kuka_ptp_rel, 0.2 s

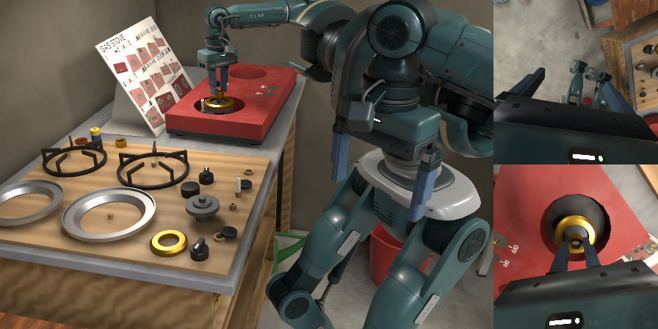R joints 88 128 -88 120 -89 90 -110, 168 -548 124, 0 0 -100, 98 20 0, 27. L joints 117 70 -87 127 -65 106 -107, 315 272 269, 0 0 -100, 22 -98 0, 110. Torso joints 350. Base. Camera 699 643 586, -41 -78 -48, -89 46 0

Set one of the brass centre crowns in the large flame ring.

R: PTP_REL {A1 -0.21, A2 -0.17, A3 -1.24, A4 0.02, A5 -0.60, A6 -1.29, A7 0.17}
R: GRIP(0.2)
